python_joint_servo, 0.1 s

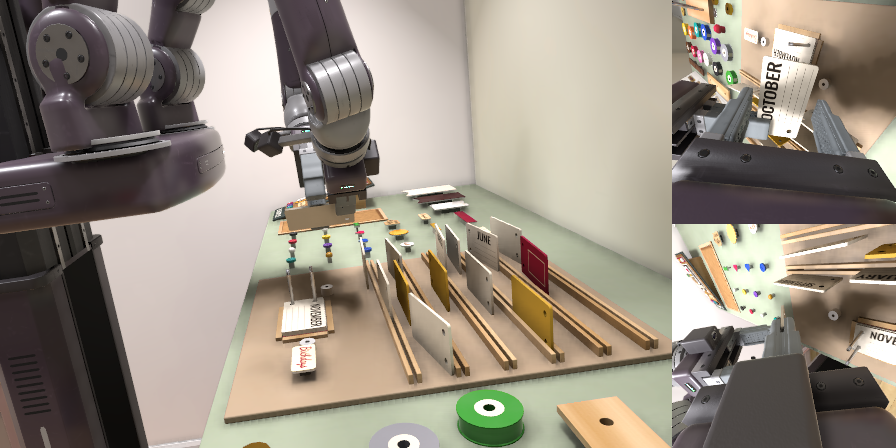R joints 14 8 59 100 66 49 -74, 332 -100 143, 2 70 -71, -2 -71 -70, 2. L joints -23 24 36 120 111 45 -89, 293 -70 137, -2 -71 -70, 2 70 -71, 70. Torso joints 747. Base. Camera 275 -832 292, 5 97 -23, 99 -9 -12
right.servo_j([0.246, 0.133, 1.033, 1.752, 1.153, 0.848, -1.283])
right.gripper.move(0.002)
left.servo_j([-0.401, 0.420, 0.624, 2.088, 1.937, 0.786, -1.558])
left.gripper.move(0.070)
torso.move(0.747)
base.move(0.000, 0.000, 0.000)

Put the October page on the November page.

right.gripper.move(0.000)
left.servo_j([-0.417, 0.433, 0.631, 2.070, 1.956, 0.788, -1.563])
